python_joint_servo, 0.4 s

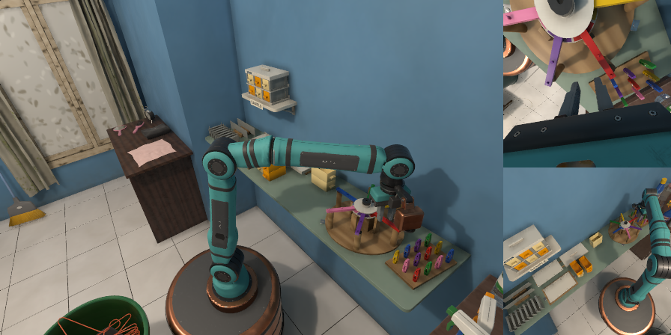R joints 2 3 91 0 86 71, 693 -23 1009, 0 1 -100, 96 28 0, 26. Base. Camera 455 -783 1718, -22 81 -55, 98 19 -11
arm.servo_j([0.039, 0.059, 1.585, 0.008, 1.496, 1.245])
arm.gripper.move(0.026)
base.move(0.000, 0.000, 0.000)

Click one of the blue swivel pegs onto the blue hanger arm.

arm.servo_j([0.090, 0.192, 1.505, -0.001, 1.437, 0.889])
arm.gripper.move(0.023)
